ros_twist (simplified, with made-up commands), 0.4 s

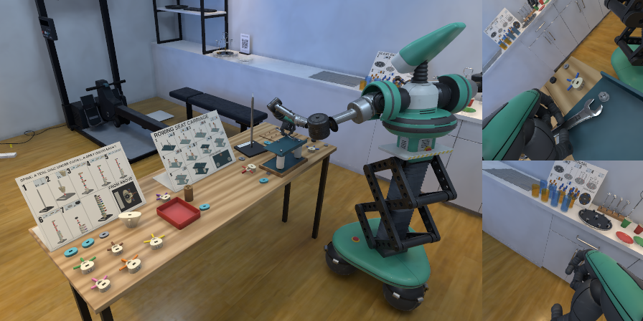R 546 -363 169, 27 22 -94, 64 -77 1, 34, tips 16 13 110, 15 80 110, 6 44 74, -10 40 66, -21 39 60. L 392 485 125, 0 4 -100, -31 95 3, 3, tips 18 -33 107, 18 -58 108, 7 -45 62, -10 -43 56, -22 -42 51. Base. Camera -1167 1261 940, 83 -27 -49, -30 -95 1

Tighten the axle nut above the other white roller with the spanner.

right_twist: {linear: {x: 0.000, y: 0.000, z: 0.000}, angular: {x: 0.00, y: 0.00, z: 0.00}}
right_gripper: {position: 0.034}
right_thumb: {thumb_x: 0.000, thumb_y: 0.000, thumb_z: 0.000}
right_index: {index_x: 0.000, index_y: 0.000, index_z: 0.000}
right_middle: {middle_x: 0.000, middle_y: 0.000, middle_z: 0.000}
right_ring: {ring_x: 0.000, ring_y: 0.000, ring_z: 0.000}
right_little: {little_x: 0.000, little_y: 0.000, little_z: 0.000}
left_twist: {linear: {x: -0.001, y: -0.002, z: -0.002}, angular: {x: 0.00, y: -0.01, z: 0.01}}
left_gripper: {position: 0.000}
left_thumb: {thumb_x: 0.000, thumb_y: 0.000, thumb_z: 0.000}
left_index: {index_x: 0.000, index_y: 0.000, index_z: 0.000}
left_middle: {middle_x: 0.000, middle_y: 0.000, middle_z: 0.000}
left_ring: {ring_x: 0.000, ring_y: 0.000, ring_z: 0.000}
left_little: {little_x: 0.000, little_y: 0.000, little_z: 0.000}
cmd_vel: {linear: {x: 0.000, y: 0.000}, angular: {z: 0.000}}
